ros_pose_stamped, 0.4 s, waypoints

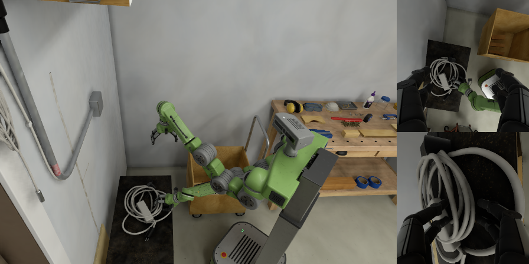R 584 326 42, 62 29 -73, -58 -45 -68, 54, tips 18 -35 147, 18 35 147, -18 35 147, -18 -35 147. L 678 202 471, 14 -11 -98, -59 -81 1, 120, tips 18 68 147, 18 -67 147, -18 -67 147, -18 67 147. Camera -133 1028 1499, 44 -63 -64, -77 -63 9
right_pose: {position: {x: 0.5837, y: 0.3257, z: 0.0422}, orientation: {x: -0.823, y: 0.431, z: -0.225, w: 0.294}}
right_gripper: {position: 0.0538}
right_thumb: {thumb_x: 0.0184, thumb_y: -0.0349, thumb_z: 0.1471}
right_index: {index_x: 0.0184, index_y: 0.0349, index_z: 0.1466}
right_middle: {middle_x: -0.0184, middle_y: 0.0349, middle_z: 0.1466}
right_ring: {ring_x: -0.0184, ring_y: -0.0348, ring_z: 0.1466}
left_pose: {position: {x: 0.6777, y: 0.2018, z: 0.4709}, orientation: {x: 0.948, y: -0.306, z: 0.083, w: 0.033}}
left_gripper: {position: 0.1198}
left_thumb: {thumb_x: 0.0184, thumb_y: 0.0684, thumb_z: 0.1469}
left_index: {index_x: 0.0184, index_y: -0.0674, index_z: 0.1468}
left_middle: {middle_x: -0.0184, middle_y: -0.0674, middle_z: 0.1468}
left_ring: {ring_x: -0.0184, ring_y: 0.0674, ring_z: 0.1468}

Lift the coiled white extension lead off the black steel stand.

right_pose: {position: {x: 0.5922, y: 0.3294, z: 0.0308}, orientation: {x: -0.823, y: 0.431, z: -0.224, w: 0.296}}
right_gripper: {position: 0.0537}
right_index: {index_x: 0.0184, index_y: 0.0342, index_z: 0.1469}
right_middle: {middle_x: -0.0184, middle_y: 0.0342, middle_z: 0.1469}
right_ring: {ring_x: -0.0184, ring_y: -0.0342, ring_z: 0.1469}
left_pose: {position: {x: 0.6775, y: 0.2018, z: 0.4710}, orientation: {x: 0.948, y: -0.306, z: 0.083, w: 0.032}}
left_gripper: {position: 0.1200}
left_thumb: {thumb_x: 0.0184, thumb_y: 0.0683, thumb_z: 0.1469}
left_index: {index_x: 0.0184, index_y: -0.0678, index_z: 0.1467}
left_middle: {middle_x: -0.0184, middle_y: -0.0678, middle_z: 0.1467}
left_ring: {ring_x: -0.0184, ring_y: 0.0678, ring_z: 0.1467}
